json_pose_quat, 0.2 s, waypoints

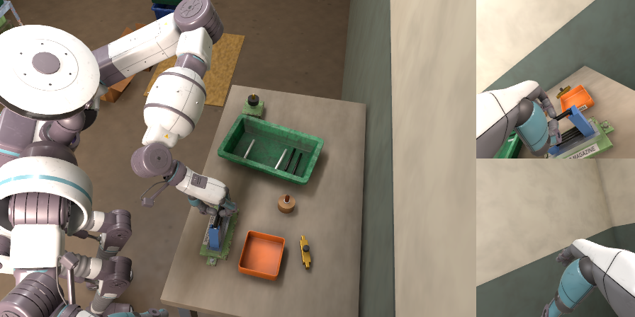R 404 -606 328, 85 4 -53, 27 -90 35, 119, tips 21 -14 152, 30 130 154, 6 130 155. L 530 -214 109, 23 -2 -97, -93 29 -23, 0, tips 24 -49 133, 27 -74 135, 9 -56 79. Base. Camera 488 -842 1122, 10 62 -78, 99 -15 0
{"right": {"position": [0.404, -0.606, 0.328], "rotation": [0.089, 0.850, 0.206, 0.476], "gripper": 0.119, "thumb": [0.021, -0.014, 0.152], "index": [0.030, 0.130, 0.154], "middle": [0.006, 0.130, 0.155]}, "left": {"position": [0.530, -0.214, 0.109], "rotation": [0.089, -0.591, 0.798, -0.077], "gripper": 0.000, "thumb": [0.024, -0.049, 0.133], "index": [0.027, -0.074, 0.135], "middle": [0.009, -0.056, 0.079]}, "base": [0.000, 0.000, 0.000]}

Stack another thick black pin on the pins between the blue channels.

{"left": {"position": [0.529, -0.215, 0.087], "rotation": [0.099, -0.590, 0.798, -0.070], "thumb": [0.025, -0.052, 0.131], "index": [0.027, -0.070, 0.133], "middle": [0.009, -0.055, 0.080]}}
